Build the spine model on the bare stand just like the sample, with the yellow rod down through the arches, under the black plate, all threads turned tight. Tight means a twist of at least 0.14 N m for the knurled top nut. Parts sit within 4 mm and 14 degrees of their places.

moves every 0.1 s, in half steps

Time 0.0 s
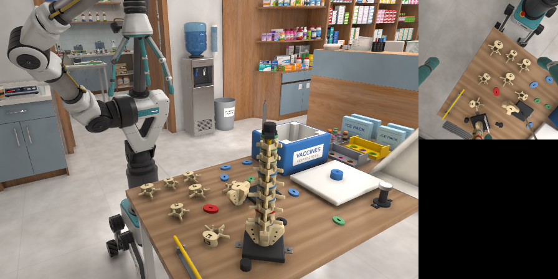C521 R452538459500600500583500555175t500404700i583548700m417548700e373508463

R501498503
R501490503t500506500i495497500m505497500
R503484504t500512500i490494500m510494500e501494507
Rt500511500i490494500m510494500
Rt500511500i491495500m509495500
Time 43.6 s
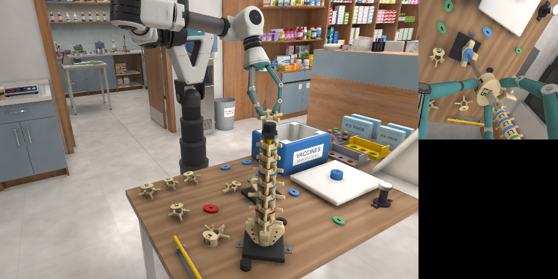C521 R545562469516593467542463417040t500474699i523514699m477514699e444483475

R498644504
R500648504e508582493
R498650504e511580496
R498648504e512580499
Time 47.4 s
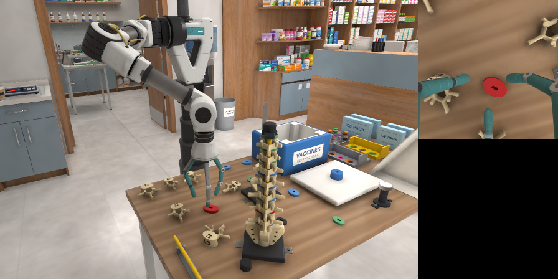C521 R495628451500600500593500464069t500459699i535520699m465520699e422506475

hold
R500514500t500502500i498499500m502499500
R501530498t500508500i493496500m507496500
R501542498t500512500i490494500m510494500
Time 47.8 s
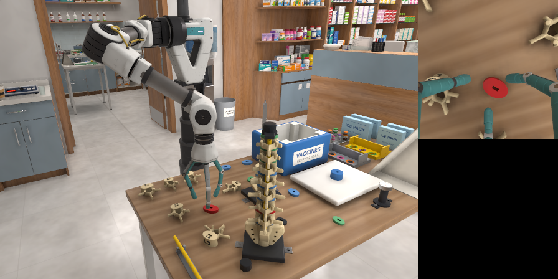C521 R495630450500600500593500464063t500462699i533519699m467519699e422507475

R502544501t500512500i490494500m510494500
R501536503t500502500i497499500m503498500
R501526503t500505499i492496498m508496498
Rt500504500i496498500m503498500
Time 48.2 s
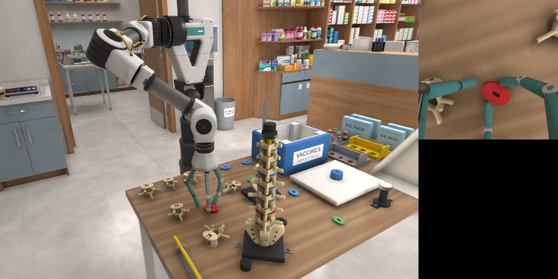C521 R496637450500600500593500464042t500472699i524514699m476513699e424511475

R499506502t500503499i496498499m504498499
Rt500502499i494497499m506497499
hold
Rm506498499
R498500504500500500500
R498496504
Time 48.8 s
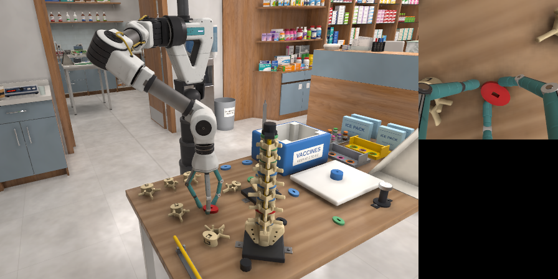C521 R496637450500600500593500464037t500477698i524511699m478511699e424511475

R498488504
R498482504
R501474503i494499499e496484498
R501460503
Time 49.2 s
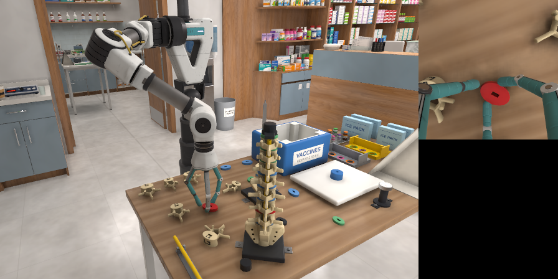C521 R496635450500600500593500464036t500477698i523511699m477511699e424510475

R503442504500498500500
R513414502500492500500
R521390501500486500500
R536372499500478500500e498442499
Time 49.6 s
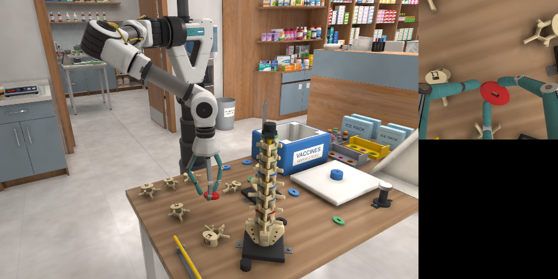C521 R497624450501600500595499467036t500477698i523511699m478511699e421504475

R543364498499472502500e507436499
R551360500499468502500e518432500
R554360504501466503500
R556360507502464501500
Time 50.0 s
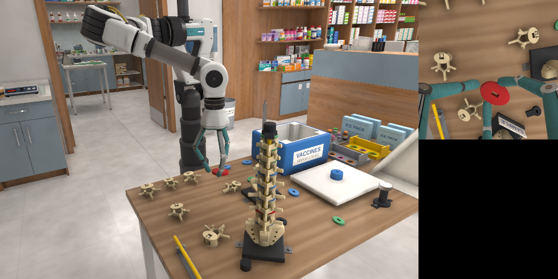C521 R504603449500600499599499483036t500477698i523511699m478511699e423494475

R557362512502464501500
R558364517500464500500e531440504
R561366521499464502500
R565366527499466502500
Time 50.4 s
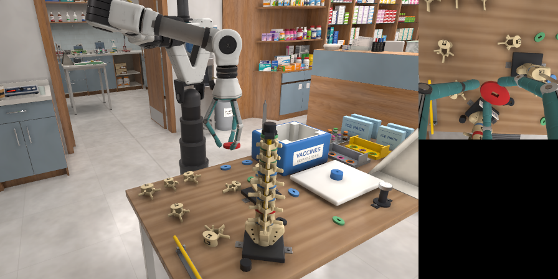C521 R515579452500600499600500506036t500477698i523511699m478511699e428484476

R567368532499466502500
R567370537500466500500
R569372542500464500500e549446513
R569374546500464500500e555444515
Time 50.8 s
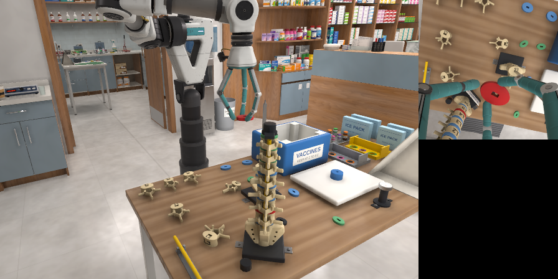C521 R525558457500600499597500525036t500477698i523511699m478511699e435476477

R571376550500466500500e558446517
R571380552502466501500e562450519
R567386550500468500500
R557418543500472500500
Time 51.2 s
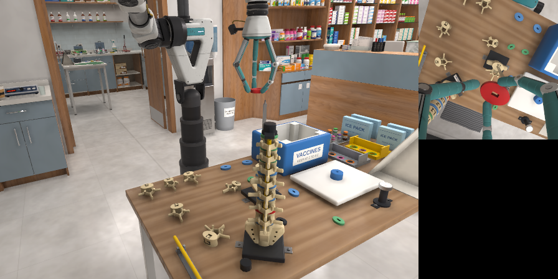C521 R537540464500600500591500542036t500477698i523511699m478511699e445467480

R543452534500478500500
R527478522
hold
hold
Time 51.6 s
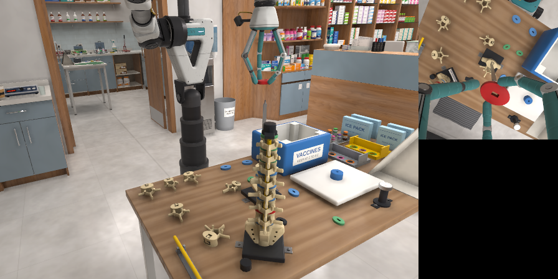C521 R541536468500600500587500549036t500477698i523511699m478511699e450465482

hold
hold
R503518504502500501500
R505538504503502499500
R505556504e503526490
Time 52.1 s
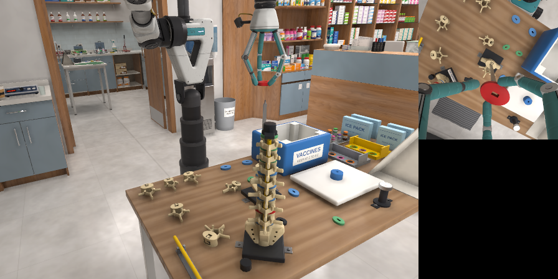C521 R541537468500600500587500549036t500477698i523511699m478511699e450466481

R503562504e501528489
R501558503e500524491
R501552503
R501544503
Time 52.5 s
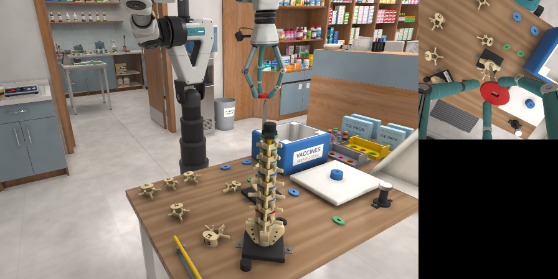C521 R541547468500600501588499548036t500477698i523511699m478511699e450470480

R501540503
R499546502503500495500
R496558503508500488500
R494572499513500477500
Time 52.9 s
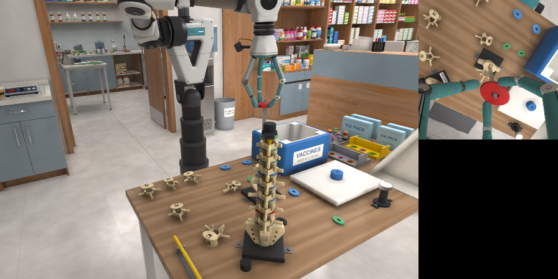C521 R542556468503600503588496548036t500477698i523511699m478511699e449474478

R490582497517500468500e428566479
R488590497520500463500
R490596497521500461500
R494606499517500470500
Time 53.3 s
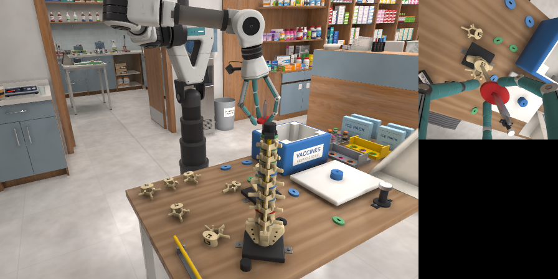C521 R541570468520597513585476547036t500477698i523511699m477511699e437485475

R496616500e471572491
R499628502e494568495
R501636503e511564496
R500628504
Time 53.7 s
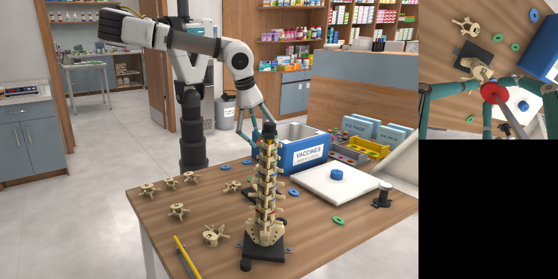C521 R541587468527595518583468545036t500477698i523511699m478511699e435496474

R501612503
R500586504
R500560504498502499500
R500534504
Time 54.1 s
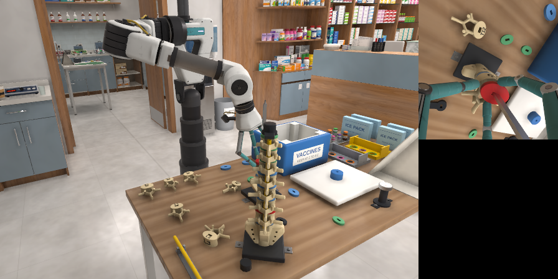C521 R541605468528594518583467545036t500477698i523511699m478511699e437504474

hold
hold
hold
hold
R499498502t500499501i495500499m504500499
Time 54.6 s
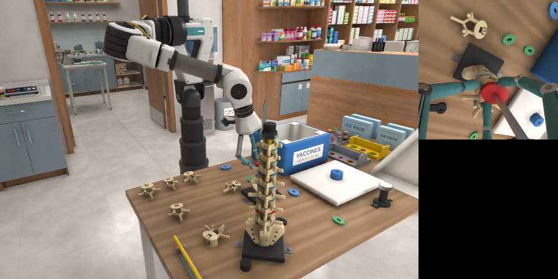C521 R541607468528594517583467545036t500477698i523511699m478511699e437505474

R499494502t500494501i501503500m499503500
R496480500t500488501i507506500m493507500
R487464496t500488501i508507501m491507501
R459456483i507505501e460474501
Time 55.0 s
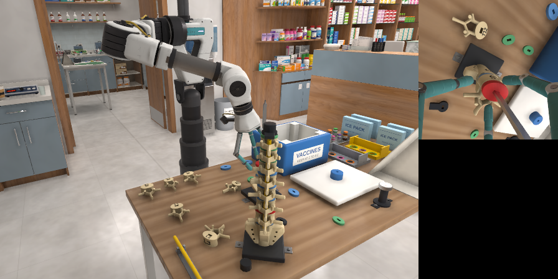C521 R540604467528594517583467545058t500464699i530517700m470518700e436504474

R427458472499498502500i503502500
R397474470496494503500
R378488481494490504500
R369506501492486507500
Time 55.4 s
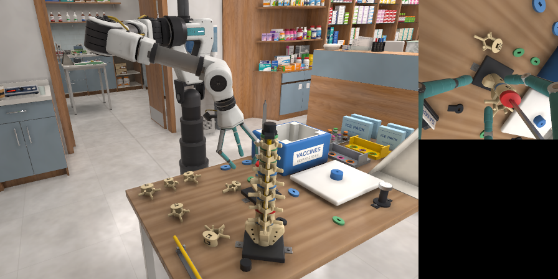C521 R527601463527595516582469547061t500463700i532518699m468519700e423501475

R365516517489484508500e393498524
R364522528489480510500e398498528
R364526534488480512500e395498534
R365528537488478512500
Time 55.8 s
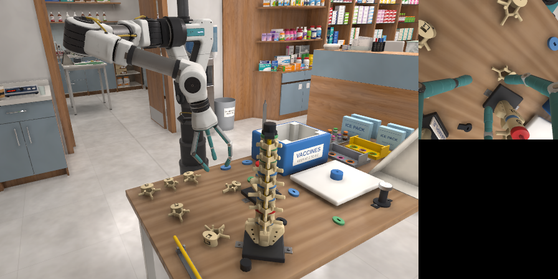C521 R502605465520597512578477558061t500463700i532518699m468519700e406501479

R365528537488480512500
R365528537489478513500
R365528537489480513500
R362530538489478513500e402510561
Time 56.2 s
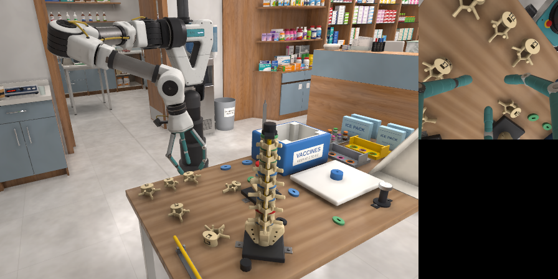C521 R479610470513599507572486568061t500463700i532518699m468519700e390502486

R365530537489478513500
R365528537491478514500
R365530537491478514500
R367534536491480514500
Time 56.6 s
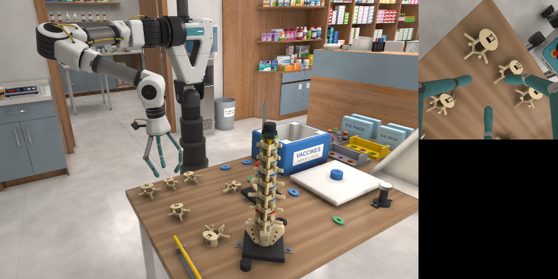C521 R460614475507600504565493576061t500463700i532518699m468519700e375504497

R375536533491482514500
R405546527493486510500
R439552517497490507500
R469542509
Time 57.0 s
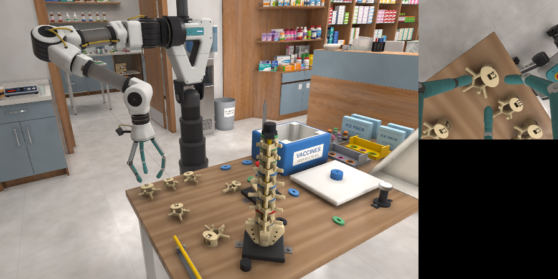C521 R442623479501600500558499582061t500463700i532518699m468519700e366506506

hold
hold
R498500504
hold
hold
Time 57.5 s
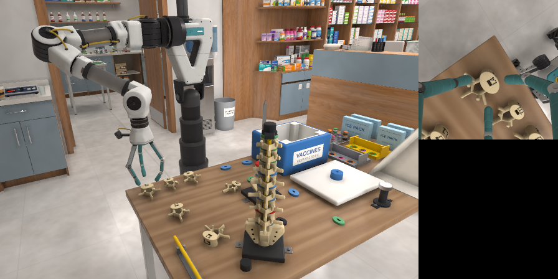C521 R440625479500600500557500582061t500463700i532518699m468519700e366506506

R501512503497498501500t500505500i496498500m505497500
R500528504
R500540504t500505500i496498500m505497500
R501542503500498500500t500505500i496498500m505497500e511516490
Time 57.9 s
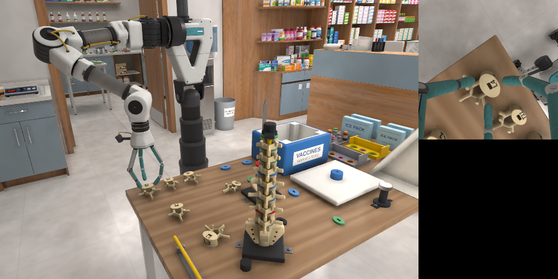C521 R440628479500600499557501582051t500468700i528517699m473516700e367507504

R501536503t500505500i496497500m505497500
R501526503t500505500i496497500m505497500
R501514503t500505500i496498500m505497500
Rt500505500i496498500m505497500
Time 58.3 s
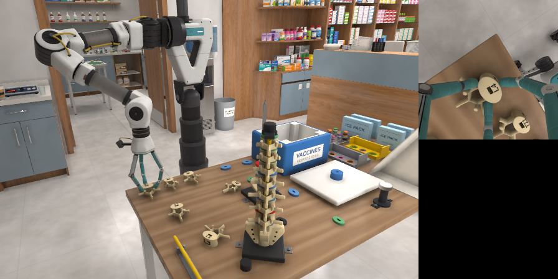C521 R440634479500600500556500583038t500475700i523513700m479512700e369509503

Rt500501500i499500500m501499500
Rt500504499i495497499m506496498
Rt500508497i491494497m510494496
hold
Rt500507498m509495497
R501494503t500504499i494497498m506497498
R501470503
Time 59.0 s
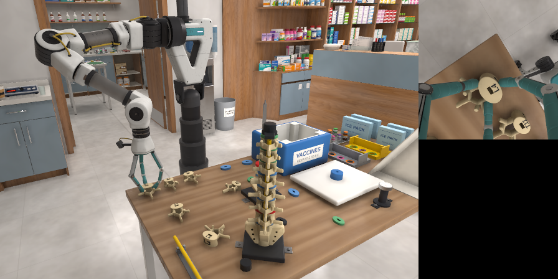C521 R440634479500600500556500583036t500476699i523513699m480512699e369509503

R505440503
R521410501
R543394498
R571390496
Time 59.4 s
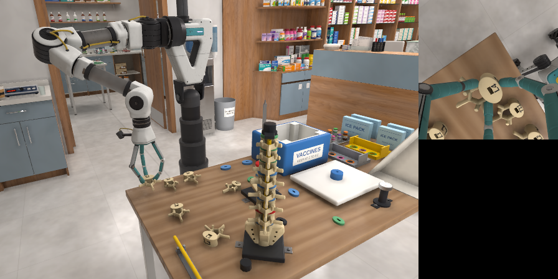C521 R443623479500600499556500583036t500476699i523513699m480512699e366507505

R590392492500498500500t500505499i493495498m507496498
R604396492t500506499i492495498m508495498
R610398493i491494498m509495498
R612398494e572476437
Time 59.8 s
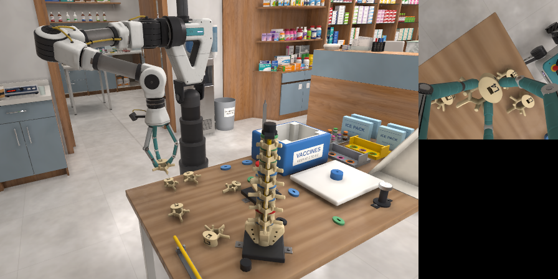C521 R458606477500600499555500583036t500476699i523513699m481512699e373506498

R612398494499498502500i492496498m507496498e577468437
R610396493t500505499i493497498m505497498e582462440
R610396493500498500500e585458443
R610398493502498501500t500504499m506497498e590458448
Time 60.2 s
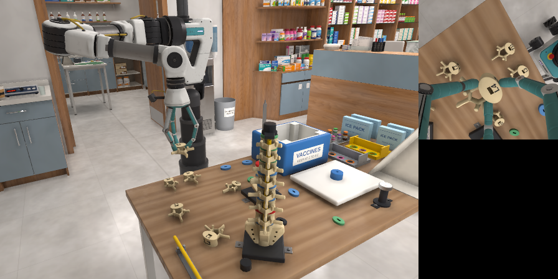C521 R476590476500600499555501584036t500476699i523513699m480512699e387500488

R612398494
R612396494500498500500
R612396494500498500500
R612396494
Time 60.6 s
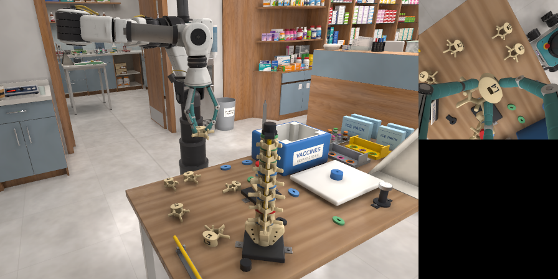C521 R493574474499600499554501584036t500476699i523513699m480512699e403493480

R613398492i494495498
R612398494500498500500e603446481
R612398494e602444487
R612396494e603440494
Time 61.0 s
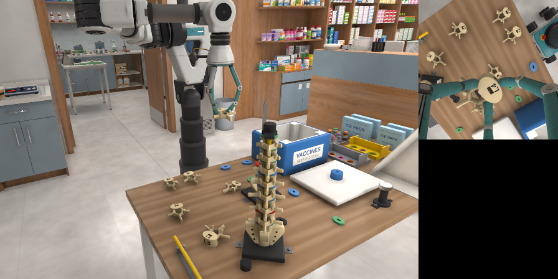C521 R511559472499600500553501585036t500476699i523513699m480512699e421484476

R612398494498498499500e604438501
R612398494e603440507
R611398496e605444513
R609398495500498500500e607450518
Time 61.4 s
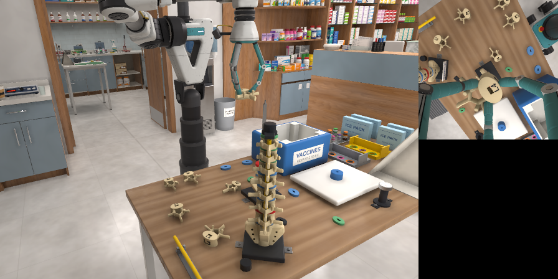C521 R527545471499600499553501585036t500476699i523513699m480512699e438475477

R605406495
R588434496
R567466499499498497500
R540488499
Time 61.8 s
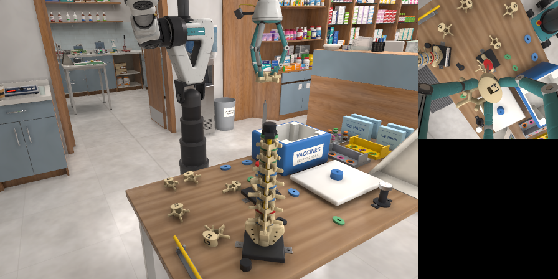C521 R544531470499600500552501586036t500476699i523513699m480512699e454469480

hold
hold
hold
hold
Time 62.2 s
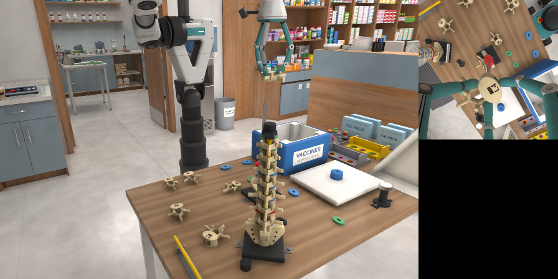C521 R546531469500600499551500586036t500476699i523513699m480512699e456469481

R497516501499502502500
R494534499499504502500i493497499
R494550499499504502500
R494556499499504502500e491524491
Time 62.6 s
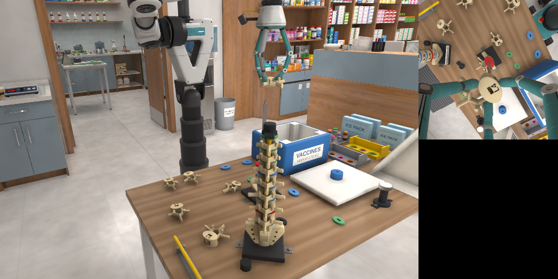C521 R546537469500600499553501585036t500476699i523513699m480512699e455471480

R496558503e495526491
R498556504e497524492
R500550504
R501542503
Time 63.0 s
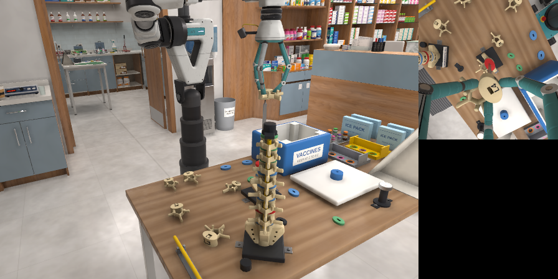C521 R545546469499600499553501585036t500476699i523513700m480512699e454475479

R500538504
R500538504498500499500
R500550504496500498500i493496498m505497499
R498564504491500496500
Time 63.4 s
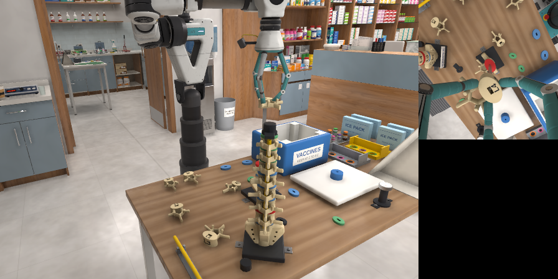C521 R545553469499600498553502585036t500476699i523513699m480512700e454478478

R497578507482500491500e474530490
R496584509472500484500
R496586513465500481500
R494588513464500478500
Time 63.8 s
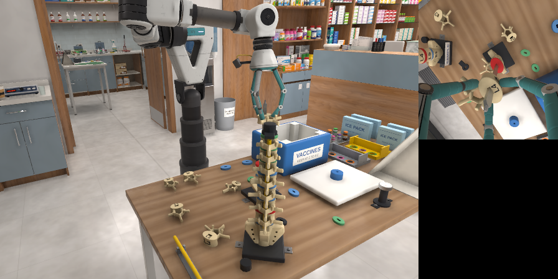C521 R545566469507598483554511583036t500476699i523514699m481512700e450483476

R497592512466500479500
R497596510473500483500t500505499i492494498m506495498
R498608508481500489500i491494498m507495498e495562493
R500618504t500506499i490494498m508495498e504564495
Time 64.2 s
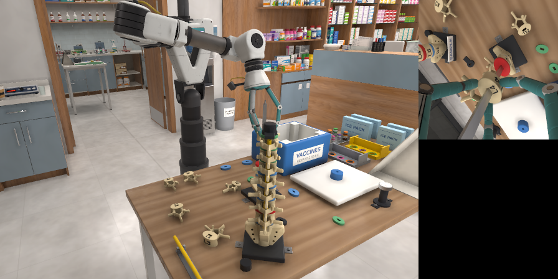C521 R545582469515594470555517582036t500476699i523514699m481511700e446492474

R501616503
R499604502i490494498m508496498
R499578502
R499556502
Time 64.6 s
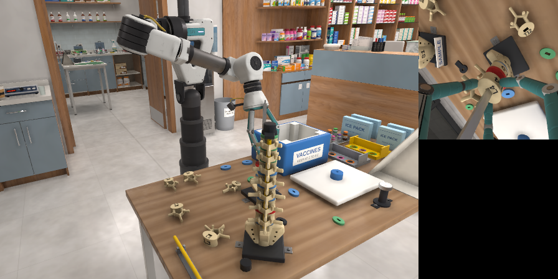C521 R545598469515594469555518581036t500476700i523514699m481511700e448501474

R499534502
R499516502500500500500
hold
hold
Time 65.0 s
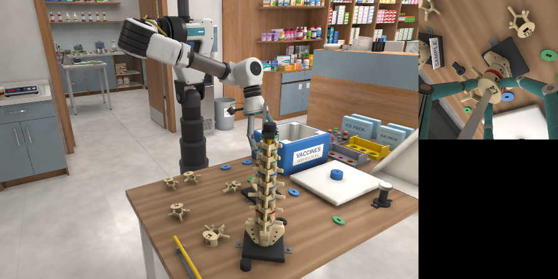C521 R545601469516594469555517582036t500476700i523514699m481511700e448503474

hold
Rt500505498i493495498m506498498
R501494503t500502500i498498500m502499500
R499480506t500499500i501500500m499500500
R494464517t500499500i501501500m499500500
R480454546501502498500t500498500i501501500m499501500
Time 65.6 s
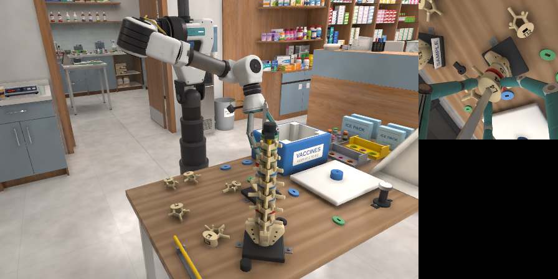C521 R545599469515594469555518581040t500474700i524514699m478512700e448502474

R471456575502508496500t500498500i502501500m499501500
R485466573508530493500t500494500i506503500m493504499e500490500
R510480554514552489500t500489500i510506501m489507500
R535496528520568485500t500490500i509505501m490506500
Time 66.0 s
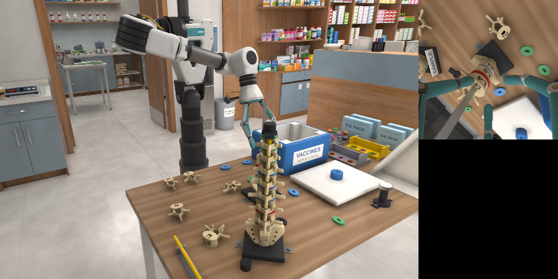C521 R543593480515595471569511571059t500465700i533519699m470518700e447501474

R547512509523578484500i504502501m494503500
R550524497523580484500i500499500
R548532492522582486500
R547538489521582488500e541544511
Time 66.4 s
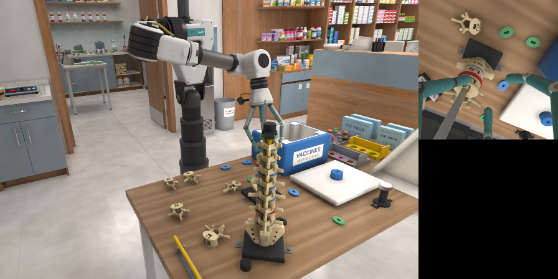C521 R550597480511597478594498535065t500461700i534519700m466519700e454506475

R547540489521584488500i499500500e545542513
R546544491519584489500e544542515
R546546491518584491500e545544517
R545546490517584493500
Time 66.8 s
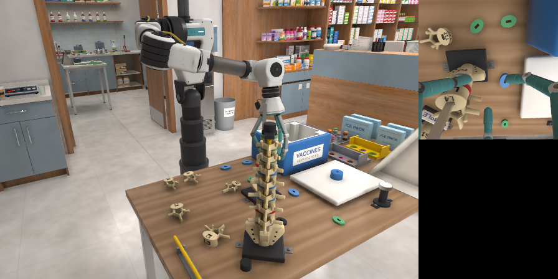C521 R557605478507599484599491488065t500461700i534519700m466519700e462513478

R545546490517584493500
R545546490516584494500
R545546490515584496500
R545546490514586498500e554540530
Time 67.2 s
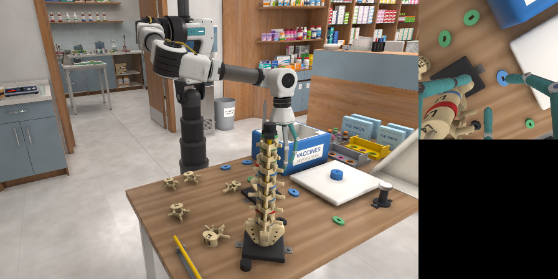C521 R563611477504599491586492449065t500461700i534519700m466519700e470520481

R545548490513586500500e559538535
R545550490513584500500e564536537
R542556491511580501500
R532560493508564502500
